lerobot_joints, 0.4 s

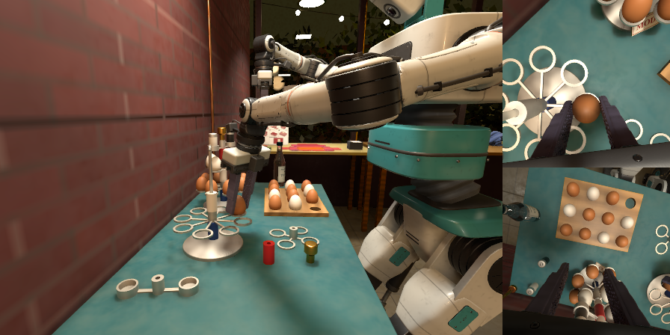R joints 115 55 -98 102 -74 99 -133, 441 -280 308, 0 0 -100, 0 100 0, 56. L joints 75 21 -87 87 -109 73 24, 524 25 90, 19 -18 -97, -68 -74 0, 43. Torso joints 292. Base. Camera 483 698 339, 1 -98 -21, -100 0 -1
{"right_j1.pos": 114.7, "right_j2.pos": 55.0, "right_j3.pos": -97.9, "right_j4.pos": 102.1, "right_j5.pos": -73.7, "right_j6.pos": 99.4, "right_j7.pos": -132.5, "right_grip.pos": 44, "left_j1.pos": 75.4, "left_j2.pos": 21.4, "left_j3.pos": -87.3, "left_j4.pos": 87.4, "left_j5.pos": -109.4, "left_j6.pos": 73.1, "left_j7.pos": 24.5, "left_grip.pos": 34, "t1.pos": 292.4, "forward.pos": 0.0, "left.pos": 0.0, "turn_left.pos": 0.0}

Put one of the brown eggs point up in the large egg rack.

{"right_j1.pos": 114.7, "right_j2.pos": 55.0, "right_j3.pos": -97.9, "right_j4.pos": 102.2, "right_j5.pos": -73.7, "right_j6.pos": 99.4, "right_j7.pos": -132.5, "right_grip.pos": 44, "left_j1.pos": 75.4, "left_j2.pos": 21.4, "left_j3.pos": -87.3, "left_j4.pos": 87.4, "left_j5.pos": -109.4, "left_j6.pos": 73.1, "left_j7.pos": 24.5, "left_grip.pos": 47, "t1.pos": 292.4, "forward.pos": -0.1, "left.pos": 0.0, "turn_left.pos": 0.0}
